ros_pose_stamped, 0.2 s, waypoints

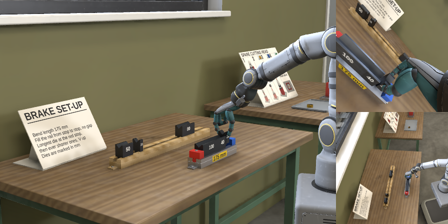R 427 -163 939, 0 0 -100, 93 -37 0, 17, tips 13 18 104, 12 58 105, 6 38 52. Base. Camera 158 1528 1358, 26 -94 -20, -96 -26 0
pose: {position: {x: 0.4266, y: -0.1626, z: 0.9389}, orientation: {x: 0.827, y: 0.563, z: 0.000, w: 0.002}}
gripper: {position: 0.0167}
thumb: {thumb_x: 0.0129, thumb_y: 0.0183, thumb_z: 0.1045}
index: {index_x: 0.0125, index_y: 0.0575, index_z: 0.1052}
middle: {middle_x: 0.0056, middle_y: 0.0377, middle_z: 0.0524}
base: {forward: 0.0000, left: 0.0000, turn_left: 0.000}

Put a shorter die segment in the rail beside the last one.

pose: {position: {x: 0.4276, y: -0.1598, z: 0.9308}, orientation: {x: 0.827, y: 0.562, z: 0.000, w: 0.002}}
gripper: {position: 0.0012}
thumb: {thumb_x: 0.0138, thumb_y: 0.0331, thumb_z: 0.1013}
index: {index_x: 0.0147, index_y: 0.0436, index_z: 0.1013}
middle: {middle_x: 0.0055, middle_y: 0.0372, middle_z: 0.0531}
base: {forward: 0.0003, left: 0.0001, turn_left: 0.000}
